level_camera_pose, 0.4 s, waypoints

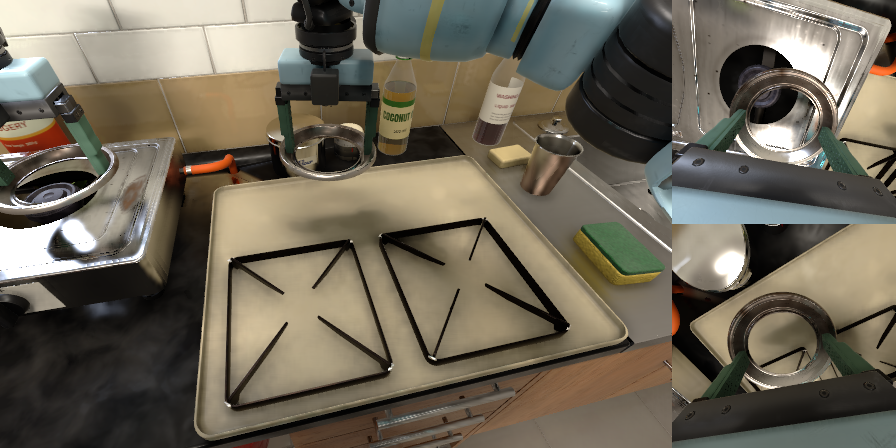R -11 249 413, 0 100 0, 100 0 -5, 102. L -359 237 336, 0 100 0, 98 0 21, 102. Base. Head -12 45. Camera 1232, 0 71 71, 100 0 0
R497562353500600500600500495102 L410559334500600500598500521102 B500500500 E500500

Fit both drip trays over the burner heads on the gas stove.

R497562353501600500600499495110 L410559334500600501598500521110 B499553500 E501500
